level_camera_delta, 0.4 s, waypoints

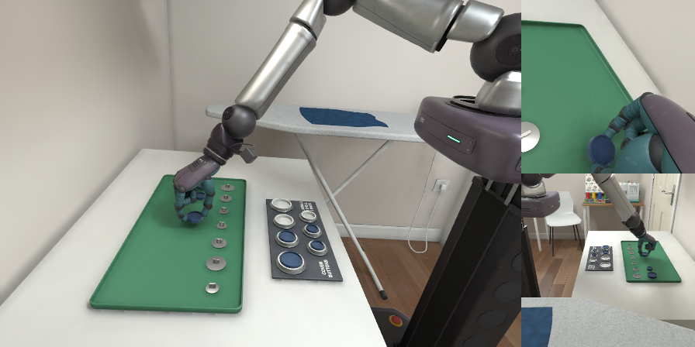R -121 397 571, 0 100 0, -85 0 -52, 20, tips 15 22 124, 15 69 125, 6 43 68, -10 40 60, -21 40 54. Camera 433, 4 44 90, 100 -8 0

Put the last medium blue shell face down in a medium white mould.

R590460510501500500485t500507499i501492499m500500497r500500499l500500499
